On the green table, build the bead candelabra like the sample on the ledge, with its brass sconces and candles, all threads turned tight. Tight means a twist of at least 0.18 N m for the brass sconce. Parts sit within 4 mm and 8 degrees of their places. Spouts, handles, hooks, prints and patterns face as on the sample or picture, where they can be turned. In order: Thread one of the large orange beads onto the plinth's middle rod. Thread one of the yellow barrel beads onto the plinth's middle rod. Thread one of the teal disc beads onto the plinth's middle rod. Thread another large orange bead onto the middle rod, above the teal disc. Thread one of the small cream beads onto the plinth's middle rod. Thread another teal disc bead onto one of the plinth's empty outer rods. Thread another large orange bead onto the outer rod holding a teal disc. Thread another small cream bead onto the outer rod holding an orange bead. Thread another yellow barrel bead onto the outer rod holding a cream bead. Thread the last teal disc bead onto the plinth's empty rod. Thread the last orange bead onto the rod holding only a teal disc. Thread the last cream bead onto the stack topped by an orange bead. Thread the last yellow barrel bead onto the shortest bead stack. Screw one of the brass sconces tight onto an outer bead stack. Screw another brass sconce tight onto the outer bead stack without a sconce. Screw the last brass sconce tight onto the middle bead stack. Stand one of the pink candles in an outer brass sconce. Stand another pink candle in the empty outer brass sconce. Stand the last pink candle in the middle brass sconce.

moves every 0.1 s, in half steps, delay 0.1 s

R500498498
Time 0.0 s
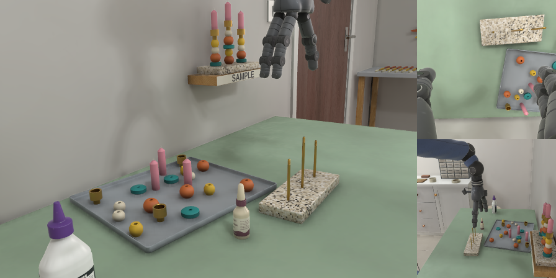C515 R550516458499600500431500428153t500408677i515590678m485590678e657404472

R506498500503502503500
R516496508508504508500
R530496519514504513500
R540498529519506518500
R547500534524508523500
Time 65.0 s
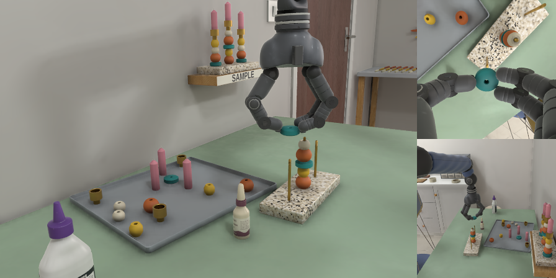C515 R539542413499600500600501503026t500474659i515522660m485522660e622429476

hold
R501498496502500500500
hold
hold
R502518500
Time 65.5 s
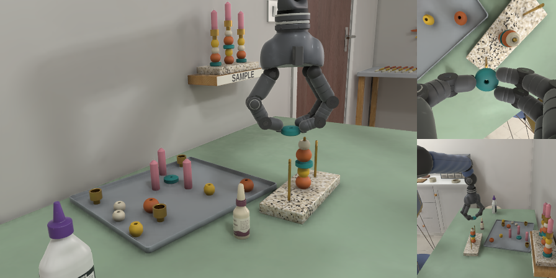C515 R539542413500600500600500502026t500474659i515522660m485522660e622429476

R502540500
R500546500e492526508
R500540498e494522508
R501530498e496522507
R503522497e500516506
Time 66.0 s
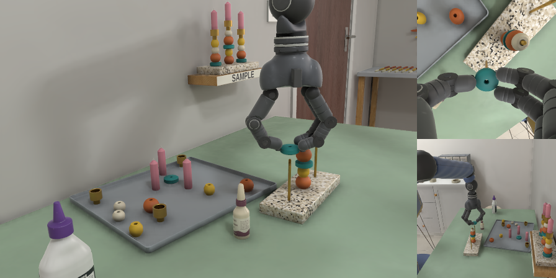C515 R539553414500600500600500503026t500474659i515522660m485522660e619434477

R501514498
R501510498
hold
hold
hold
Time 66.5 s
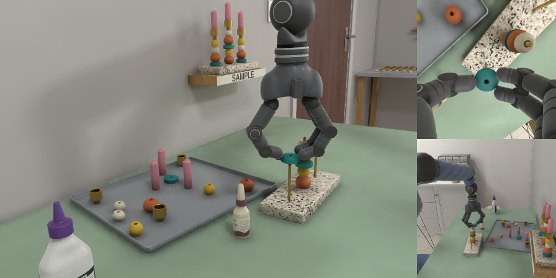C515 R539556414500600500600500503026t500474659i515522660m485522660e618435477

R501526498
R501556498
R500566498e483538508
R500558498e485532506
R501548498e492532508
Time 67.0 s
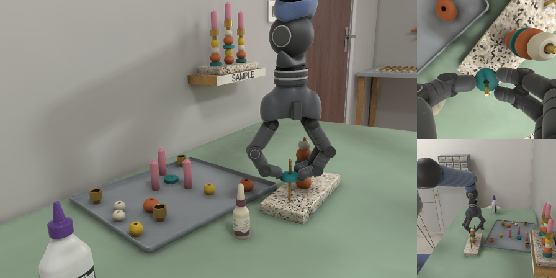C515 R539569414501600500600499503026t500474659i515522660m485522660e614442478

R501538498e496526507
R501526498e497518505
R500514498
R501504498
R501500498
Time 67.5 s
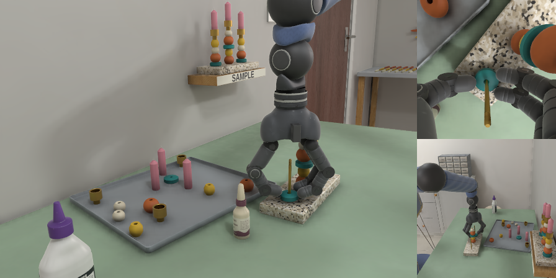C515 R539576414500600500600500503026t500474659i515522660m485522660e612446479

hold
hold
Rt500502499i500498500
R500498498t500501500i500499500m500499500
Rt500499500i500501500m500501500
R501496498t500498500i500503500m500503500
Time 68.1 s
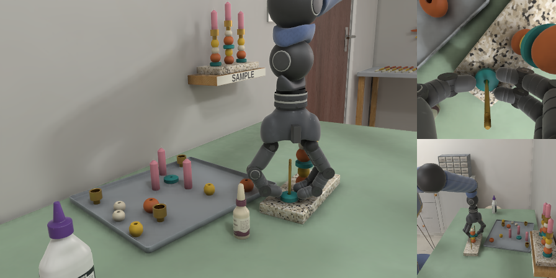C515 R539576414500600500600500503026t500474659i515522660m485522660e612446479

R501488498t500496500i500504500m500504500
R501478498t500495500i500507500m500507500
R501456498
R500432498t500498500e522468499
R489412499500496500500e521456493
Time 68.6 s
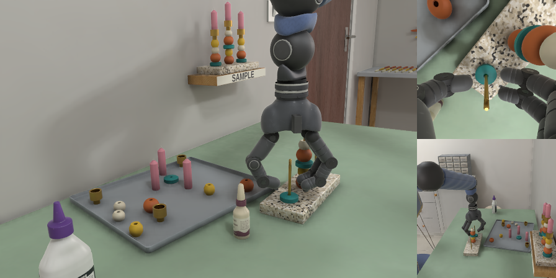C515 R539567414500600500600500502038t500469659i515529660m485529660e615442478

R477410498500490500500e509454487
R446432499500480500500e479462481
R418462502500470498500e446474472
R402490502500464498500e428486468
R399504500500462500500
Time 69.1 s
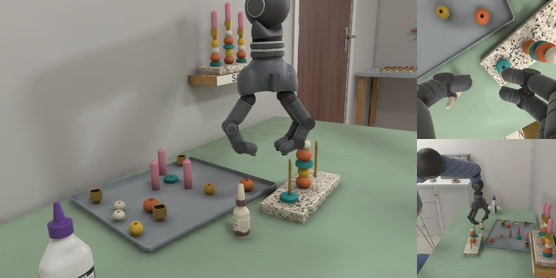C515 R525553414500600500598500520039t500468659i515530660m485530660e611433474

R403514501500462502500
R405520501500462502500
R403526501501464504500
R403532501501464504500e424512461
R403538501500462502500
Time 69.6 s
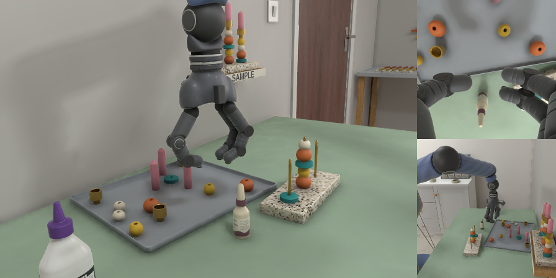C515 R498558415501600499585500553039t500468659i515530660m485530660e589433464

R405540501500462502500
R408542502501464504500
R414544503501468504500
R436542501501476504500
R459534500501484504500
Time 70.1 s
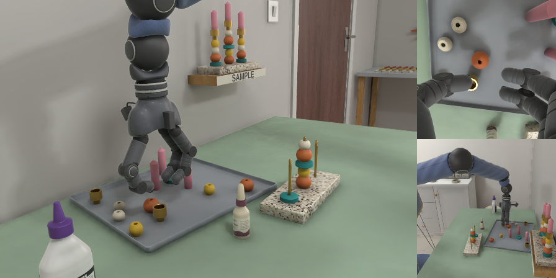C515 R473570416501600499563500577039t500468659i515530660m485530660e568439452

R479518499500492502500
hold
hold
R502498500502500501500
hold
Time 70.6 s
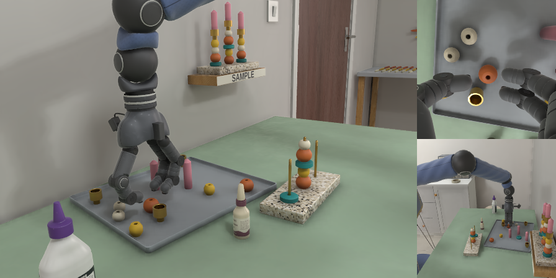C515 R469574416500600500559500581039t500468659i515530660m485530660e563442449

hold
R501512498
R502526500
R502530500
R501526498e491518498
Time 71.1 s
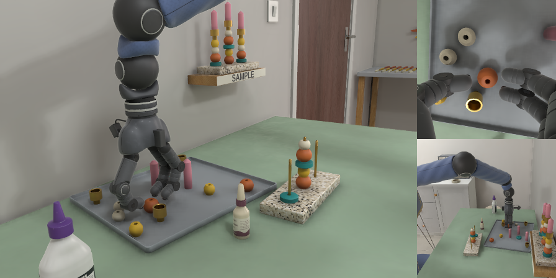C515 R469579416500600500559500581039t500468659i515530660m485530660e562445449

R501520498e493512498
R501510498
R501502498
hold
hold
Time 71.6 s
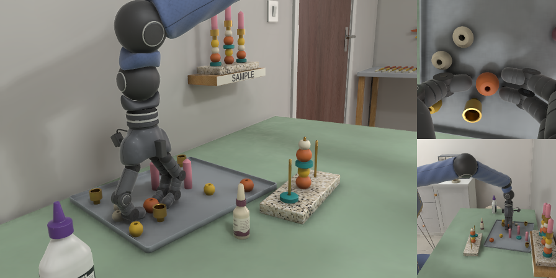C515 R470582416500600500559500581039t500468659i515530660m485530660e562446448

hold
Rt500508500i500495500m500495500
hold
Ri500495500m500495500
Ri500495500m500495500
Ri500495500m500495500
Rt500496500i500500499m500495500
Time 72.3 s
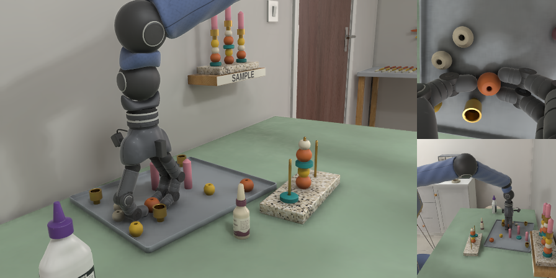C515 R470582416500600500559500581026t500476659i515524660m485524660e562446448

Rt500498499i500499499m500500499
Rt500501498i500499499m500500499
R500494498t500503499i500497500m500499499
R500486498
R506468499m500499500
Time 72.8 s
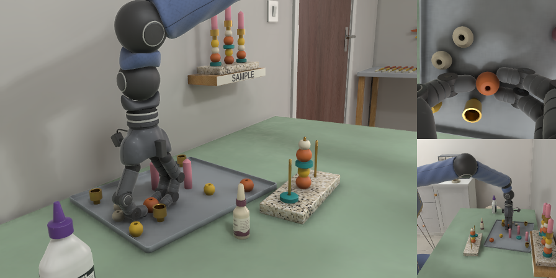C515 R469582416500600500559500581025t500475658i515523660m485522660e562445448

R514446499500504500500m500499500
R534434496500514500500
R563432495500524500500t500502499
R583438496500530500500i500497499
R592440496500534498500m500499500
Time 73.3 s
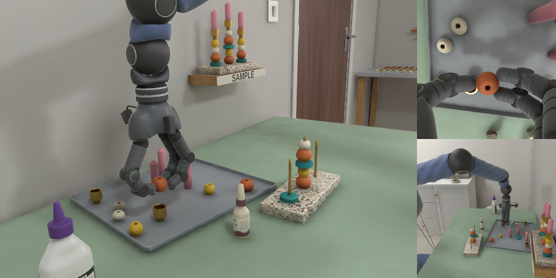C515 R479567416499600500569500573024t500475658i515522660m485521660e575437456

R596448495500536498500m500498500e575478543
R598452494500538498500t500503500e576480541
R599454494500538498500t500503499e576486539
R600458496499538496500e577488537
R600462496499538496500
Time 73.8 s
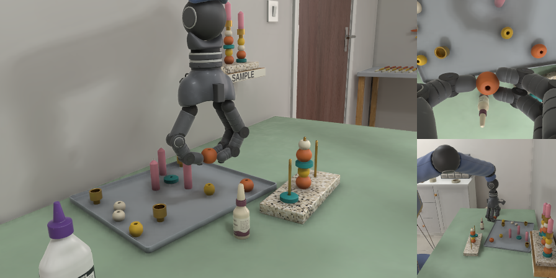C515 R502555415498600500588501548024t500475659i515522660m485520660e592432465

R599464494499538496500
R597468492500538498500
R598470494500538498500e579498528
R585480495499532496500
R567492496501524496500
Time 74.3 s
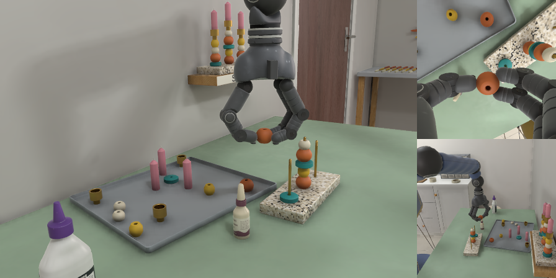C515 R531546414498600500599502512023t500475658i515522660m485520660e618430475

R540502496501514496500
R516502496500506498500
hold
hold
hold
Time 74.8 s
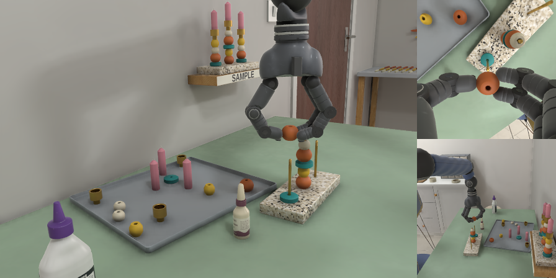C515 R538546413500600500600500503023t500475658i515522660m485520660e621431476

R503514495
R503530495
R503536497
R501532498
R501524498
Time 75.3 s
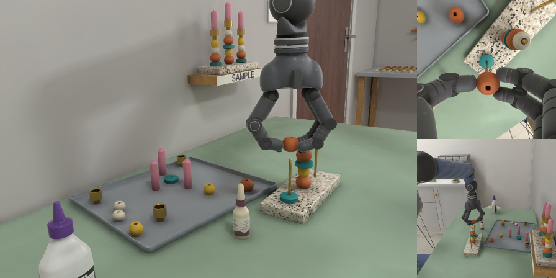C515 R539553413500600500600500503023t500475658i515522660m485520660e619434477

R501516498e499508502
R501510498
R501506498
hold
hold
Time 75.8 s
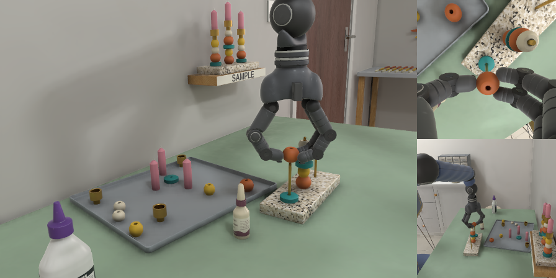C515 R539557413500600500600500503023t500475658i515522660m485520660e618436477

hold
R500522498
R500546498
R501554498
R501548498e489528505
R503540497e490522502
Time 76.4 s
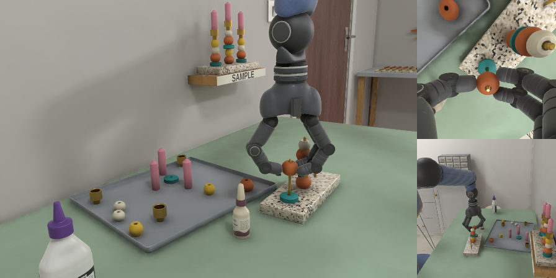C515 R538565413500600500600500503023t500475658i515522660m485520660e615441478

R501532498
R501522498
R501512498
R501504498
hold
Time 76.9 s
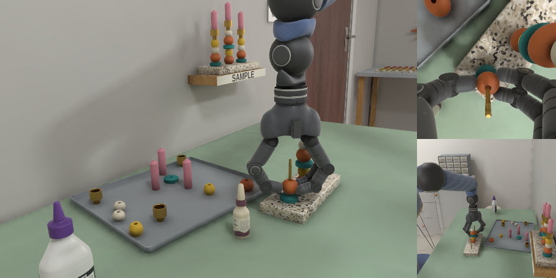C515 R539574413500600500600500503023t500475658i515522660m485520660e613445478

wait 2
Rt500501500i500498499m500499500
R501498498t500501500i500499500m500499500
Rt500498500i500502500m500502500
R500496498t500497500i500503500m500503500
R500488498i500503500m500504500
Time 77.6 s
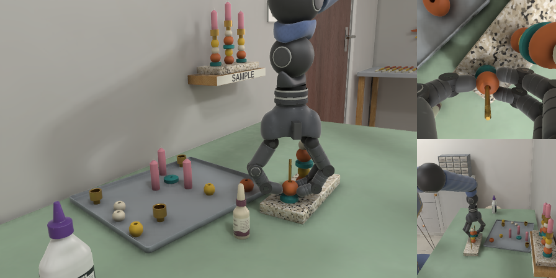C515 R539574413500600500600500503024t500475659i515522661m485520660e613446479

R501478498
R501454498i500502500m500503500
R498430499t500501500e519462495
R487412499
R469410499
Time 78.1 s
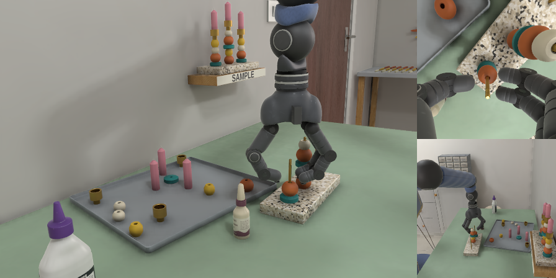C515 R538565413500600500600500503031t500472659i515526661m485525660e615441478

R436434501
R408466504e439480472
R394490506e421490466
R394504504e422500468
R396514503e422508468
